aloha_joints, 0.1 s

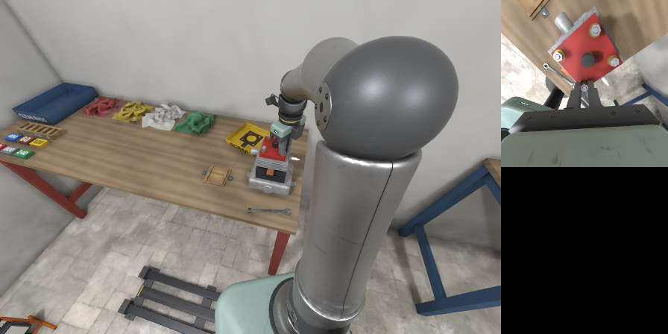R joints -8 10 -17 110 3 61 136, 470 -59 221, 0 0 -100, 54 -84 0, 12. Torso joints 471. Head -10 48. Camera 10 137 680, 65 -11 -75, -17 -99 0
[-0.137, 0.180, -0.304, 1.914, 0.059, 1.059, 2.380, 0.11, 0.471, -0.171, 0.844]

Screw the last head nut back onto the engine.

[-0.168, 0.182, -0.340, 1.913, 0.067, 1.060, 2.694, 0.25, 0.471, -0.173, 0.844]
